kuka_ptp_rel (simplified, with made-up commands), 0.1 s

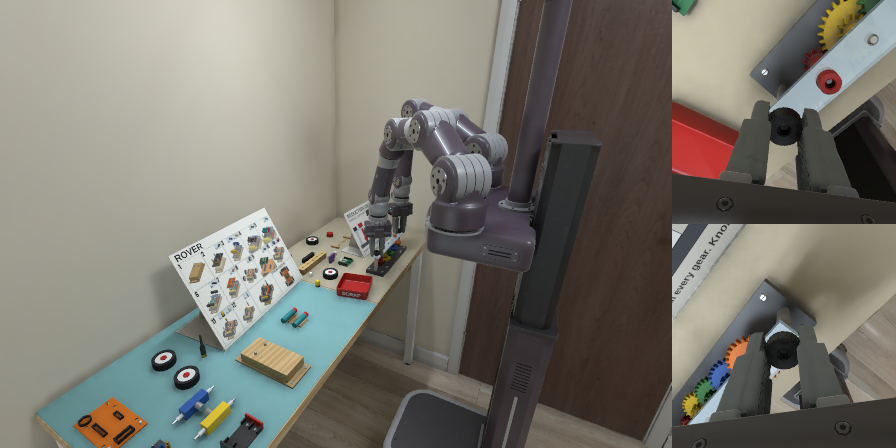R joints 28 64 3 109 -4 4 -164, 375 -358 92, 0 0 -100, -65 -76 0, 24. L joints -44 56 32 67 0 25 167, 376 -118 92, 0 0 -100, -84 -55 0, 24. Torso joints 863. Base. Camera -63 960 684, 46 -80 -38, -87 -49 -1

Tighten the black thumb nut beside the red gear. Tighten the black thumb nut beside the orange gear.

R: GRIP(0.3)
L: PTP_REL {A1 0.02, A2 0.02, A3 -0.04, A4 -0.02, A5 0.11, A6 0.11, A7 -0.30}
L: GRIP(0.0)
